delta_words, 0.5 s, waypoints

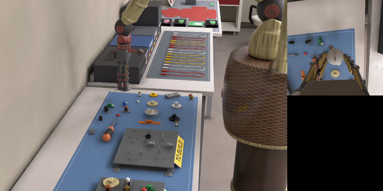R -92 750 1838, 0 100 0, 21 0 98, 60. Base. Camera 847, 0 41 91, 100 0 0

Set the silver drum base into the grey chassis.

R right 17 up 6 near 198 ccw 29 close 8 B500500500
